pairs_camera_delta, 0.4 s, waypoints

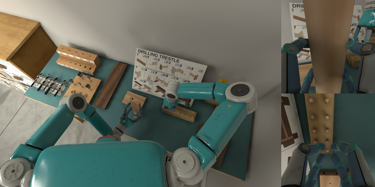R 175 79 984, 7 44 89, -92 37 -11, 20, tips 0 -17 123, 17 0 123, 0 17 123, -17 0 123. L -25 89 956, 58 -75 32, 53 5 -85, 79, tips 0 47 123, 45 0 123, 0 -46 123, -47 0 123. Base. Camera 1025, -7 -44 -90

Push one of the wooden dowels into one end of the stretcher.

R: position x=+4 y=+18 z=+42 rotation rx=+0.6 ry=+0.0 rz=+0.0 grip=+1 thumb thumb_x=+0 thumb_y=+0 thumb_z=-1 index index_x=+0 index_y=+0 index_z=+0 middle middle_x=+0 middle_y=+0 middle_z=+0 ring ring_x=+0 ring_y=+0 ring_z=+0 | L: position x=+0 y=+0 z=+0 grip=-14 thumb thumb_x=+0 thumb_y=-45 thumb_z=-18 index index_x=-60 index_y=-2 index_z=-39 middle middle_x=+4 middle_y=+60 middle_z=-39 ring ring_x=+58 ring_y=-3 ring_z=-33 | base forward=+0 left=+0 turn_left=+0.0
